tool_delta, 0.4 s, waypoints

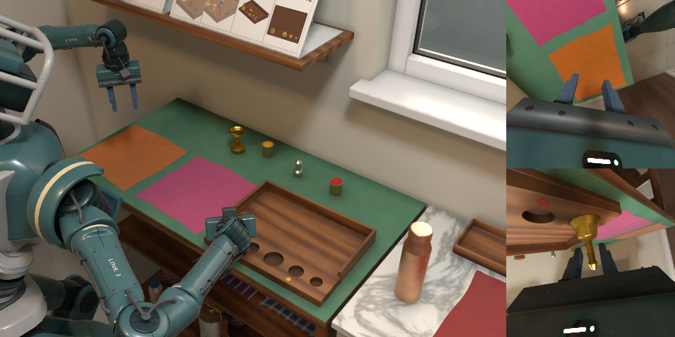R -74 905 998, -9 53 84, -99 1 -11, 30. L -367 773 1328, 0 100 0, -97 0 -22, 44. Base. Camera 983, -1 60 80, 100 2 0

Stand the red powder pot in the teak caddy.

R481494464500501501500 L500500500 B500500500
